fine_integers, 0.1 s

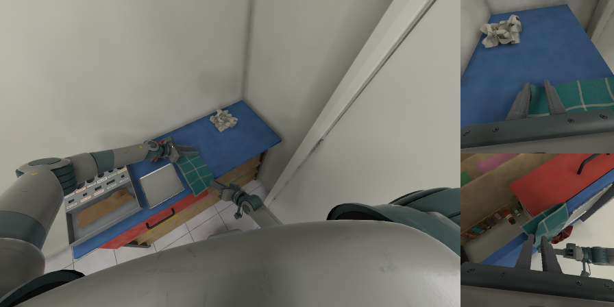R 450 4 804, 69 55 -47, -12 72 68, 18. L 667 85 808, 27 -69 -67, -93 -38 1, 32. Base. Head -12 58. Camera 122 -13 1608, 51 -11 -85, -21 -98 0
44996,362,80398,2201,21854,9279,1785,66729,8496,80820,20867,-13947,9184,3235,0,0,0,-2101,10137

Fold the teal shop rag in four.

44693,81,80555,2465,21770,9329,2386,67354,8835,81347,20856,-13964,9205,3235,2,-2,-1,-2101,10137
